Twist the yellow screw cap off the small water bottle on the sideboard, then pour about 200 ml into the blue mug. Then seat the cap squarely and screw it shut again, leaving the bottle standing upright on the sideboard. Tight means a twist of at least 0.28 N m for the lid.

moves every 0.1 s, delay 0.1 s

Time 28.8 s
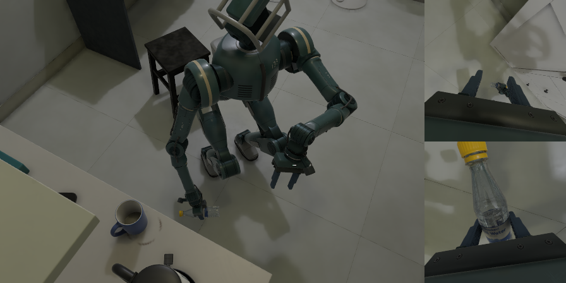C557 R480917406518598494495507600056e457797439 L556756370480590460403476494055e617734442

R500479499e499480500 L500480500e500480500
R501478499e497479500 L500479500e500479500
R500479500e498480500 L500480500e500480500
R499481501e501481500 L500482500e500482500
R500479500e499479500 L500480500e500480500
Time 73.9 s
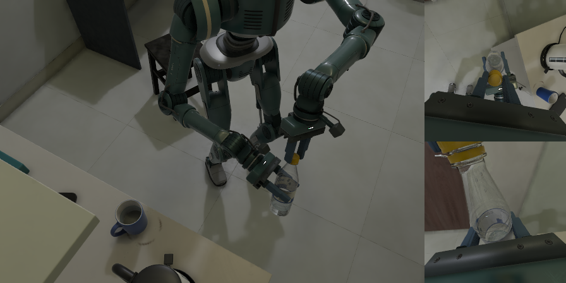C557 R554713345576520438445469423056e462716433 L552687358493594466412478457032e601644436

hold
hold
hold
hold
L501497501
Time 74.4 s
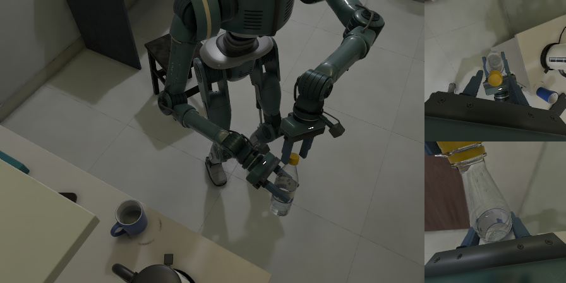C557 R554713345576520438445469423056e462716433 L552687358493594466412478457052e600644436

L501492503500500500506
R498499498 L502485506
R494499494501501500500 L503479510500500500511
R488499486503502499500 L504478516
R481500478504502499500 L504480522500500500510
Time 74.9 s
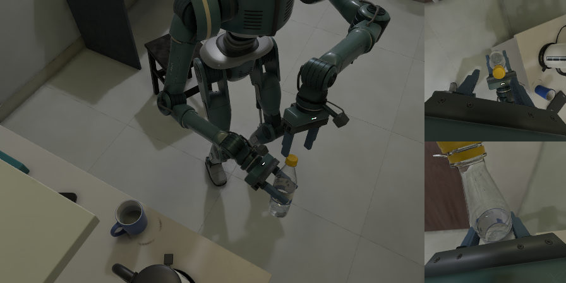C557 R552713343575521438444470423056e461715432 L553680361493594466412478457067e603641437

R473501470505503498500 L506485527
R469500465506504498500 L507489530
R467500463507504498500 L507492530
R467500463507504498500 L506494526
R465500462507504498500 L504497518
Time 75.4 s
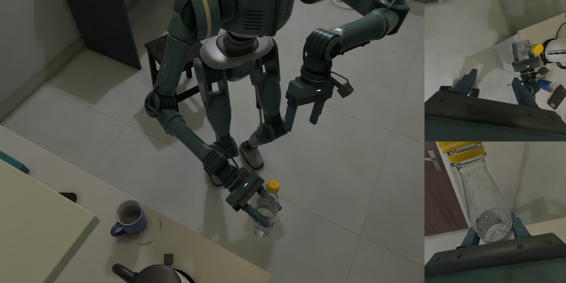C557 R537713325572525436438481424056e453707422 L556673376492594465413477457077e616637442

R465500461507504498500 L502498511
R467500462507503498500
R467500462507503498500
R468501465507504499500
R472504469506504499500 L500500500
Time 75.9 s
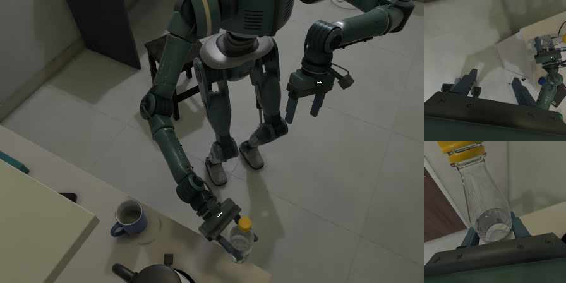C557 R518713304569531435433494426056e452697411 L557672380492594466413477457077e619637443

R479509476505503499500
R485513483504502499500
R492514491
R497514497
R499510499
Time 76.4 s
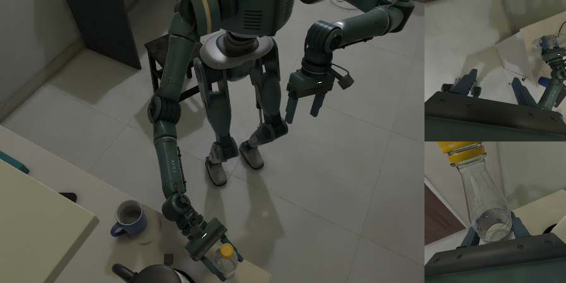C557 R509719294567534434430500428056e460693404 L557672380492594466412477457077e619637443

R500505500
R500502500
hold
hold
hold
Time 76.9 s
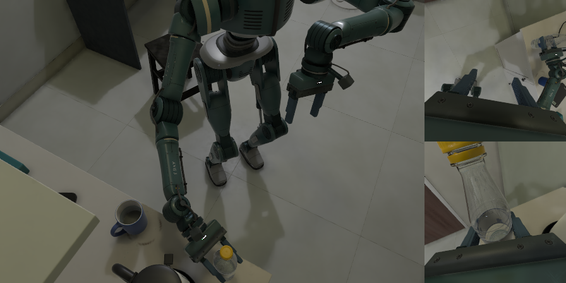C557 R509721294567534434430500428056e461694404 L557672380492594466412477457077e619637443

R500501500
R500502500
R500504500
R500505500
R501505501
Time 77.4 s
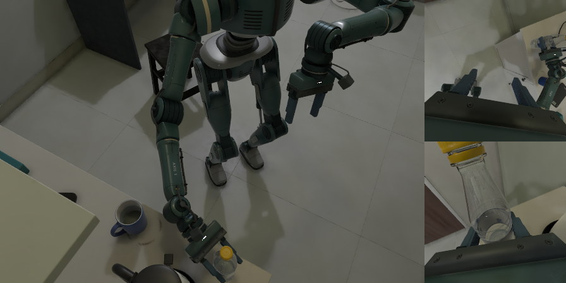C557 R509723294567534434430500428056e462694404 L557672380492594466412477457077e619637443

R501505501
R500500500
hold
hold
hold
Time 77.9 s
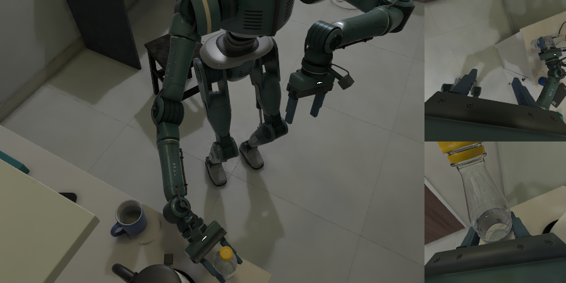C557 R509723293567534434430500428056e462694404 L557672380492594466412477457077e619637443

hold
hold
R500500500500500500532
hold
hold
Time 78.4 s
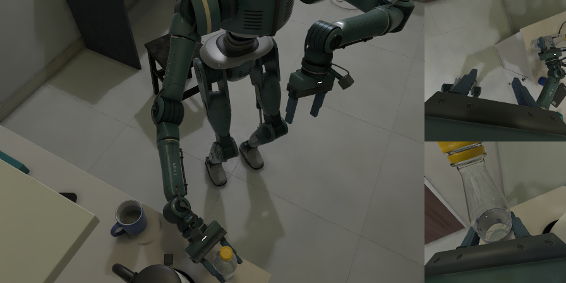C557 R509723294567534434430500428060e462694404 L557672380492594466412477457077e619637443

hold
hold
hold
R500500501500500500504
R499499502
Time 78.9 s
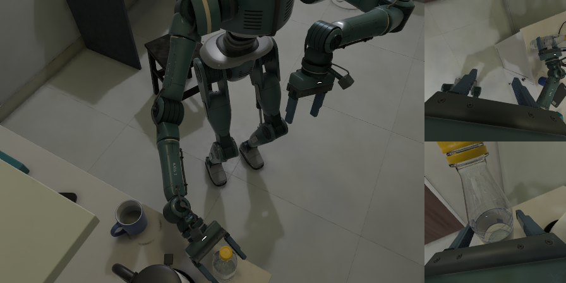C557 R509723294567534434430500428091e462694404 L557672380492594466412477457077e619637443

R496497504500500500504
R490494509
R484490514500500500503
R480486518
R479485519
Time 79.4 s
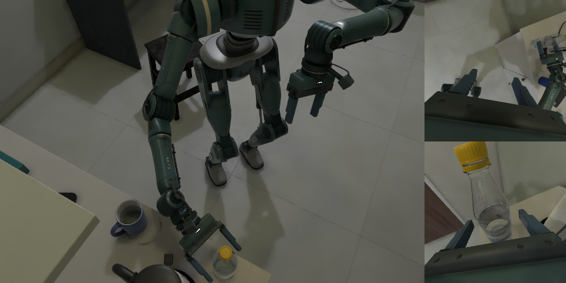C557 R504719299567534434430500428099e455695408 L557672380492594466412477457077e619637443

R480486519
R482487517500500499500
R488491512
R494495506
R498498503
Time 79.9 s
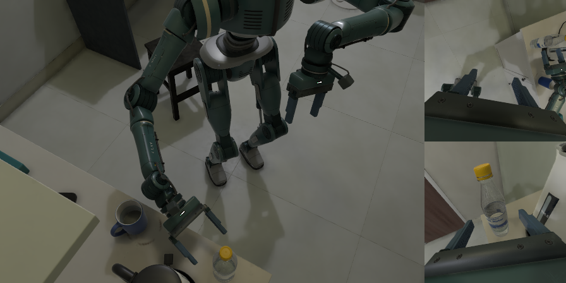C557 R495713307567534434430500428099e440694416 L557672381492594466413477457077e619637443

hold
R499500500
hold
hold
hold
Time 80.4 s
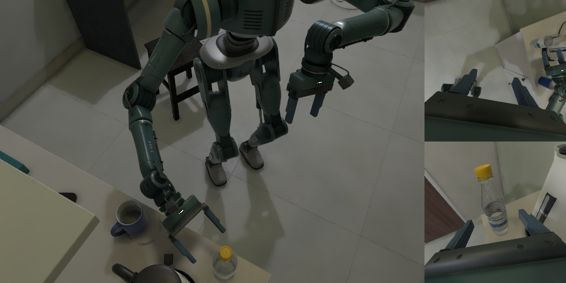C557 R495713308567534434430500428099e439693417 L557672380492594466412477457077e619637443

hold
hold
hold
hold
hold
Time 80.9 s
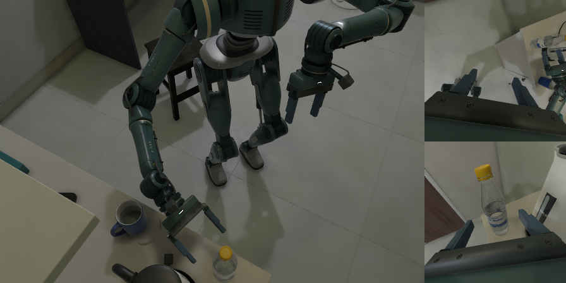C557 R495713308567534434430500428099e439693417 L557672380492594466412477457077e619637443

hold
hold
hold
hold
hold
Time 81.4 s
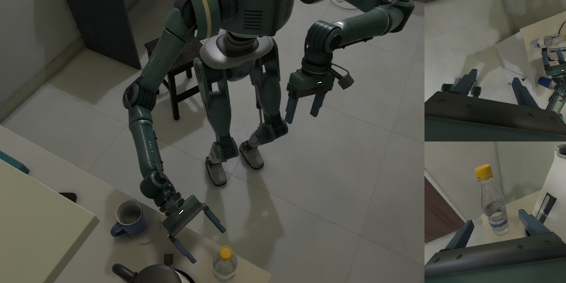C557 R495713308567534434430500428099e439693417 L557672380492594466412477457077e619637443

hold
hold
hold
hold
hold
